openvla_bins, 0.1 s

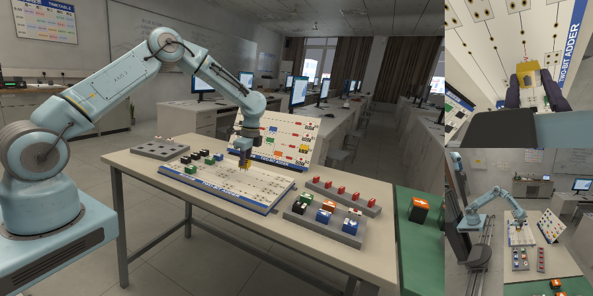R 89 41 865, -7 95 32, -53 23 -82, 33. Base. Camera 415, 7 -95 -31

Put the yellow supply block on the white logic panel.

142 135 119 128 129 128 1 128 128 128
